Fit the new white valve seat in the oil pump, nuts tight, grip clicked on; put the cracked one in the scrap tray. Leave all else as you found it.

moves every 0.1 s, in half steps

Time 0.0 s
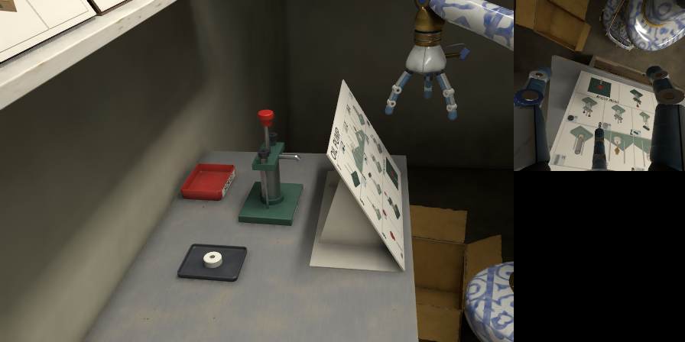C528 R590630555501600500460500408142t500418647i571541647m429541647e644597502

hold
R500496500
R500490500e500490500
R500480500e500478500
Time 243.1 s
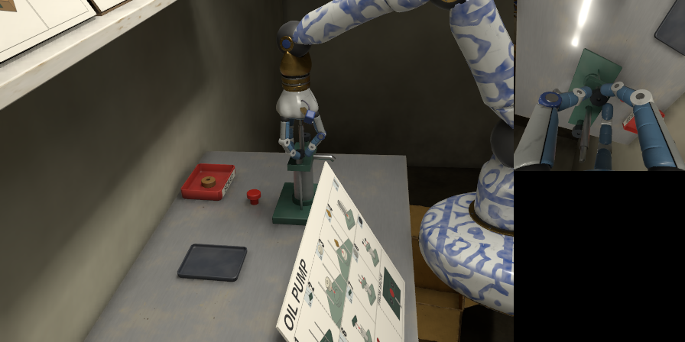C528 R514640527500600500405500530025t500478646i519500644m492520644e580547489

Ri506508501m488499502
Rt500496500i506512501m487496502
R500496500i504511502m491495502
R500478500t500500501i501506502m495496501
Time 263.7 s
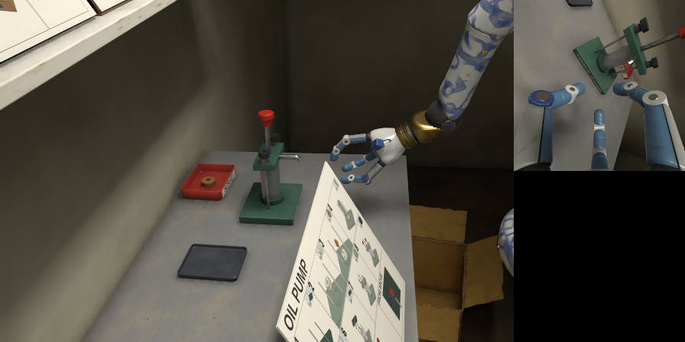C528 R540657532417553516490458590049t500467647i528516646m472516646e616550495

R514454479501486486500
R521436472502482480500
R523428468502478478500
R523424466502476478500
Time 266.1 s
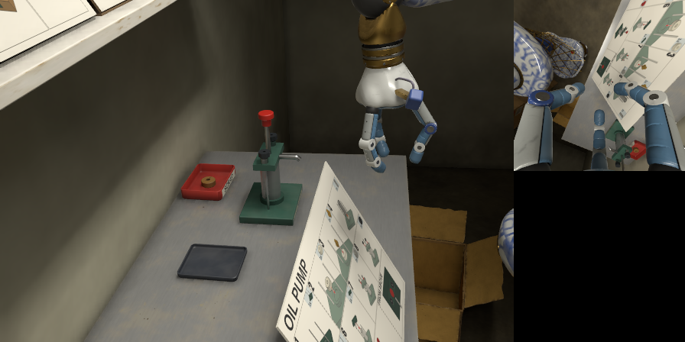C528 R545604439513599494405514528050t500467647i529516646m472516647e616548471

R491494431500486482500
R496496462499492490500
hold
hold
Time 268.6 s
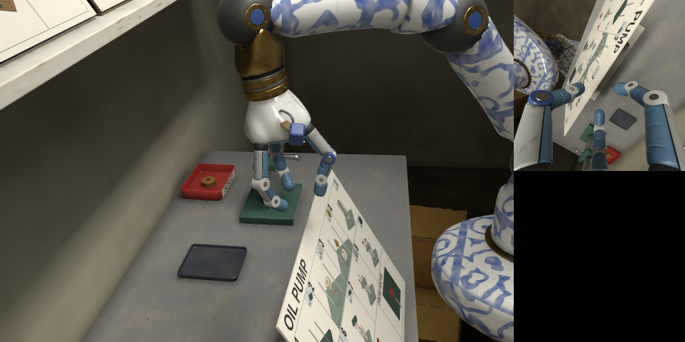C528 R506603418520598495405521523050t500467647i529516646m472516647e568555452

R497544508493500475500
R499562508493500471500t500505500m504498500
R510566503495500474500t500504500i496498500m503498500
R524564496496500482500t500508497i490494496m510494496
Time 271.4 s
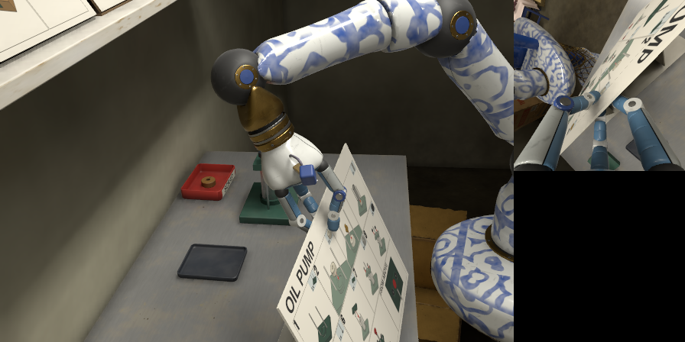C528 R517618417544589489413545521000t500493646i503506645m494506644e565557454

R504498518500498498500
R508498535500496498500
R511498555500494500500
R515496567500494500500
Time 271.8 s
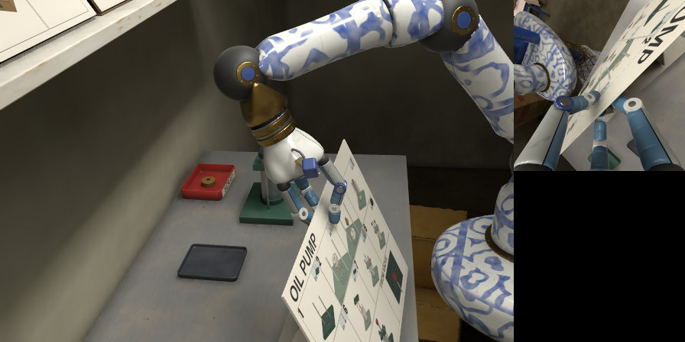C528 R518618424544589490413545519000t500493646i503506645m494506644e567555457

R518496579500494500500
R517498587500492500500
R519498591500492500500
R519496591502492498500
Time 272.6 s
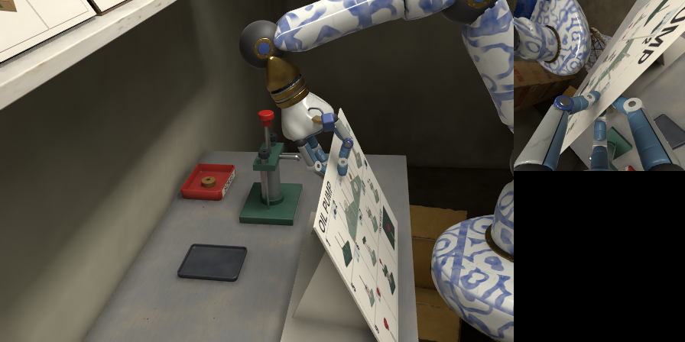C528 R527618460545589494412545511000t500493646i503506645m494506644e579548468

R517498591
R517496591
R519498591
R519498591502498500500
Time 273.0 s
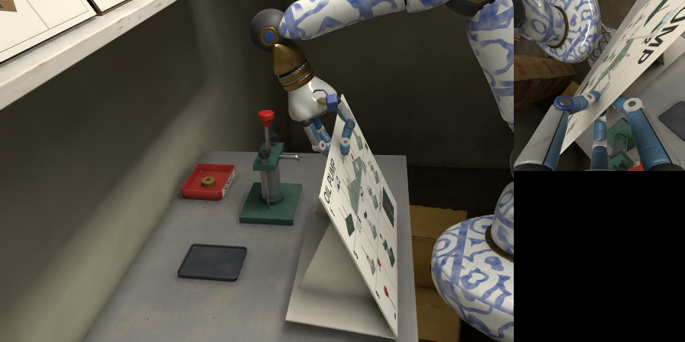C528 R531618479545589494412546511000t500493646i503506645m494506644e582547472

R519498591
R519496591
R519498591
R519498591
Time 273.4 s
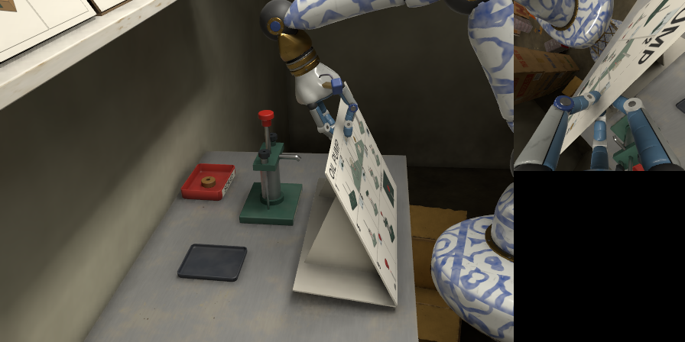C528 R535617499545589494411545511000t500493646i503506645m494506644e583547477

R519498591
R519498587
R516498577
R514498565
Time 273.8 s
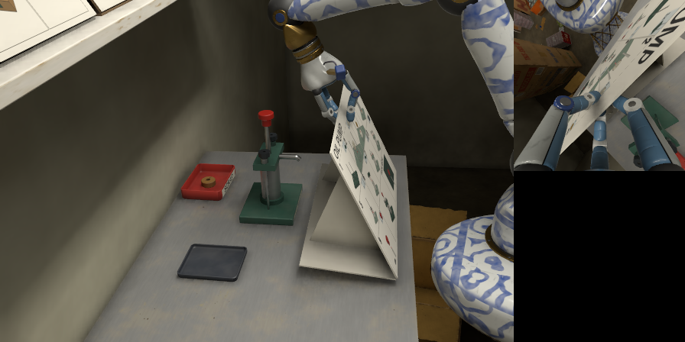C528 R539617517545589494412545511000t500493646i503506645m494506644e582549483

R511498549
R508498535
R504498520
hold
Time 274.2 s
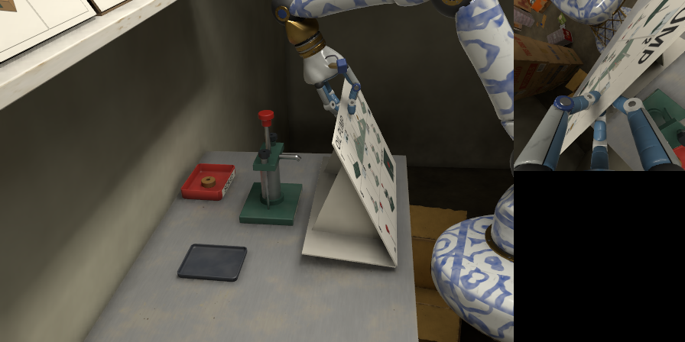C528 R541617525545589494412546511000t500493646i503506645m494506644e581550486

hold
hold
hold
R500512500
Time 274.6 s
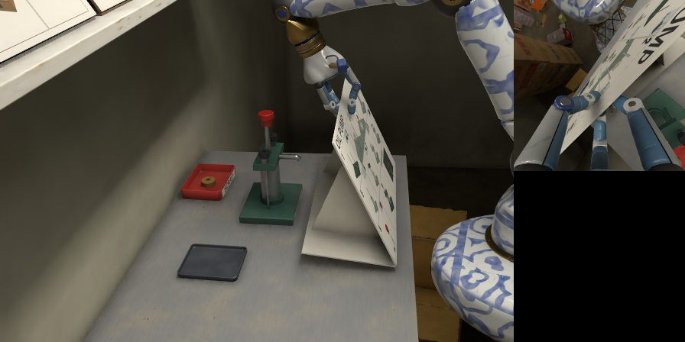C528 R541617525545589495412545511000t500493646i503506645m494506644e582550486

R498526500
R494528501
R490522501
R486518501
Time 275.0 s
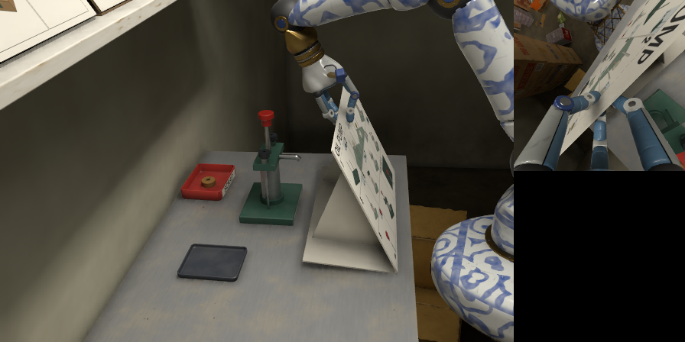C528 R540623525545589495412546511000t500493646i503506645m494506644e580551487

R480514504
R480510504
R484510504t500525482i472480473m527483476
R492508501500500502500t500509495i489492493m510493494
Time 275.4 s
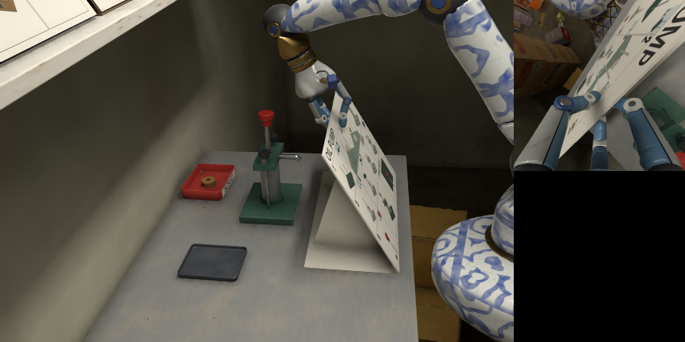C528 R536625526546589495412546511000t500494646i503506645m494506644e576554489

R498504500t500499500i501500500m500500501
Rt500499500i501501500m499501500
Rt500499499i501501499m499501499
Rt500499499i501501499m499501499
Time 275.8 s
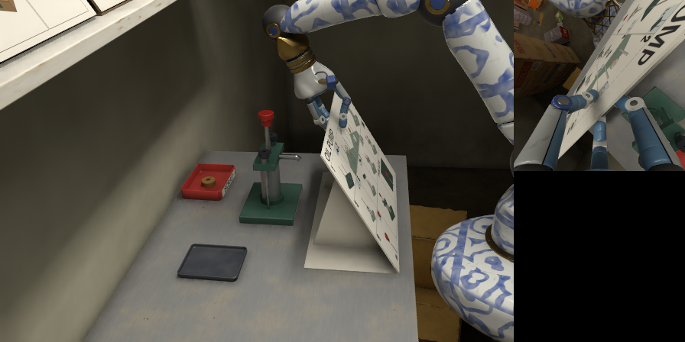C528 R536626526545589495412545511004t500490646i506507646m492507645e576554489

Rt500495499i505503500m495503500
Rt500487500i512505501m489506502
Rt500482500i515505501m486507502
Rt500488501m489505502
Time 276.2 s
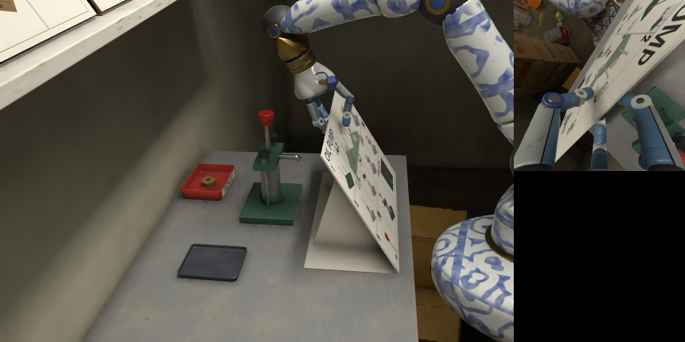C528 R536626526545589495411545511024t500479646i515511646m483511646e577554489

Rt500495501m495502501
Ri504501500
Rt500501500
hold
hold
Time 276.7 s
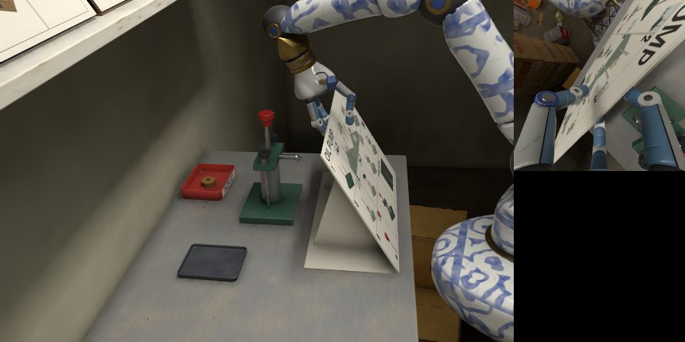C528 R536626526545589495411545511036t500474647i522513646m478514647e577554489

R488482501501500506500
R474466503501500512500
R468450503502500518500
R470442503502500522500
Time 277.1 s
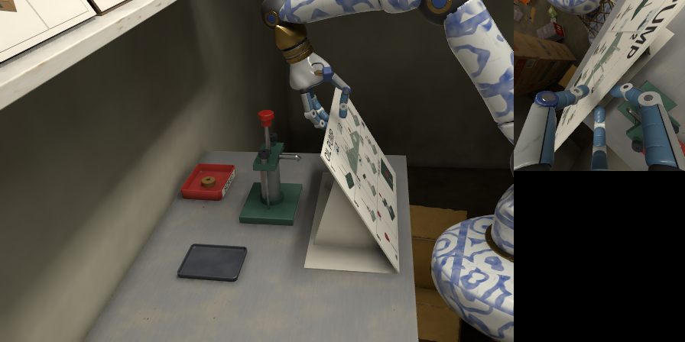C528 R531620526538592495408538511036t500474646i523513646m478514647e577553489

R482432502503500528500
R498430500503500530500t500497500i503501500m497501500
R531444493503500526500t500491500i507504500m492504500
R563460488502500520500t500486500i512507500m487507500
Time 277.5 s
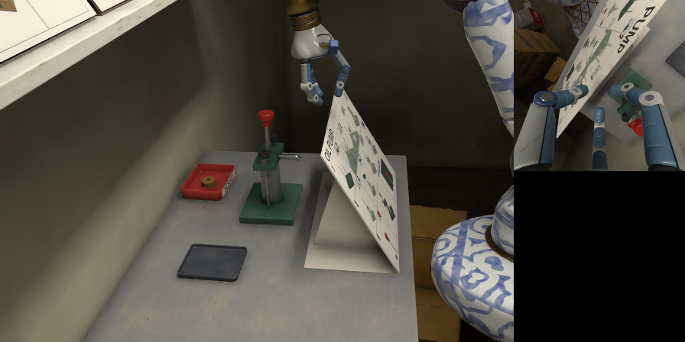C528 R530607526519598498403520512042t500471647i525514646m476514647e587547484

R587470483502500518500t500483500i515509500m485509500
R597474480502500516500t500482500i516510500m484509500
R599474480501500514500t500482500i517510500m483509500
R595476483501500514500t500482500i517510500m483509500
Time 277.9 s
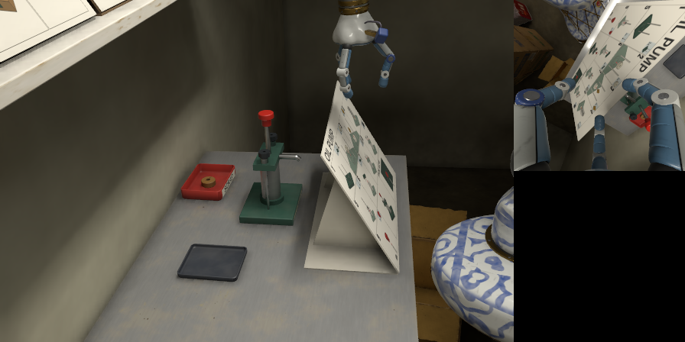C528 R549601522507600499401507512083t500450647i542525647m458525647e608539470

R581480486501500512500t500482500i517509500m483510500
R561486488501500508500t500482500i516509500m483510500
R531492493t500484500i516509500m484510499
Rt500488500i513508499m487508499
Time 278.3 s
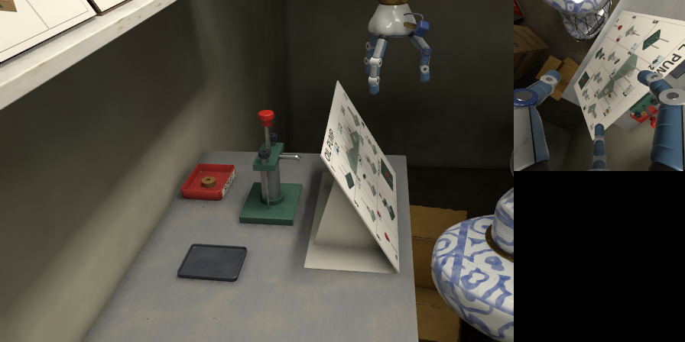C528 R562598519499600500401499512130t500427647i563536647m437536647e619538461

Rt500491500i508505500
Rm496502500
hold
hold
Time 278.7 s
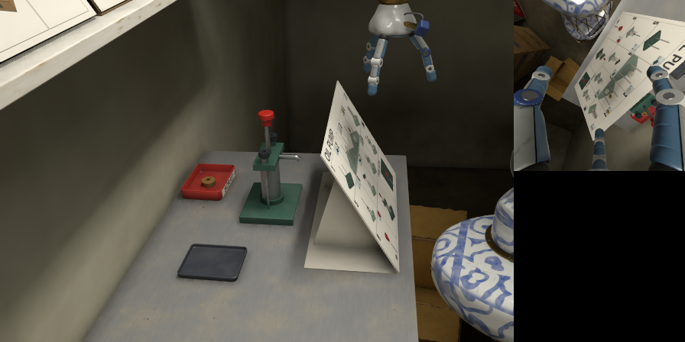C528 R562598519500600500401500512142t500418647i571541647m429541646e619538461

hold
hold
hold
hold
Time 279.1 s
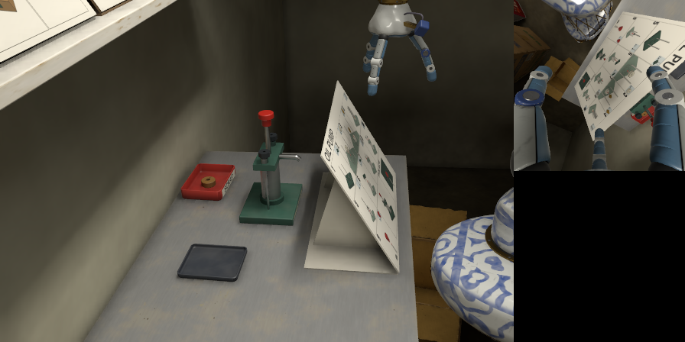C528 R562598519500600500401500512142t500418647i571541647m429541647e618538461

hold
hold
hold
hold
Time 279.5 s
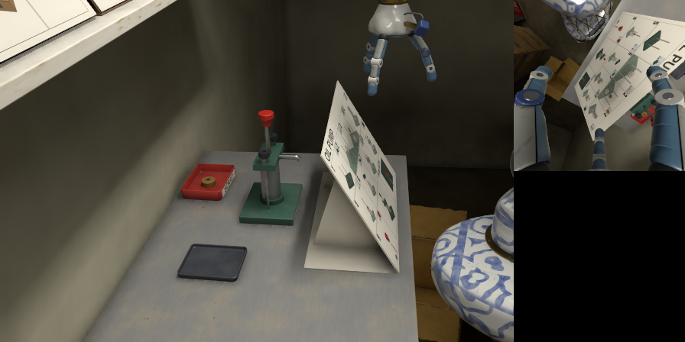C528 R562598519500600500401500512142t500418647i571541647m429541647e618538461

done
